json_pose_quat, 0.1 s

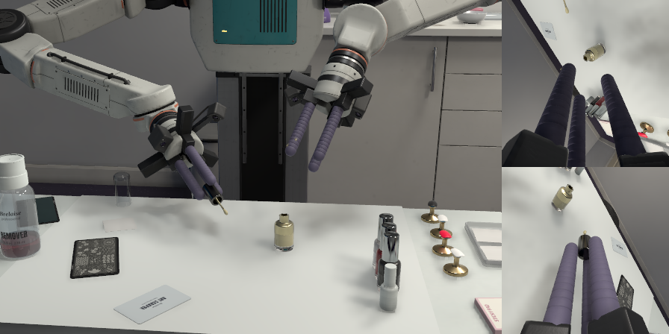R 662 -17 820, 77 54 -34, 27 21 94, 19. L 659 140 877, 63 -33 -70, -62 32 -71, 40. Camera 1625 161 1177, -94 -11 -31, -11 99 0
{"right": {"position": [0.662, -0.017, 0.820], "rotation": [0.267, 0.373, 0.729, 0.508], "gripper": 0.019}, "left": {"position": [0.659, 0.140, 0.877], "rotation": [0.201, -0.480, 0.788, -0.330], "gripper": 0.040}}

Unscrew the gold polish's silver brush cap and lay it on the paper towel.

{"right": {"position": [0.659, -0.026, 0.790], "rotation": [0.268, 0.374, 0.723, 0.515], "gripper": 0.009}, "left": {"position": [0.649, 0.145, 0.893], "rotation": [0.200, -0.481, 0.788, -0.329]}}
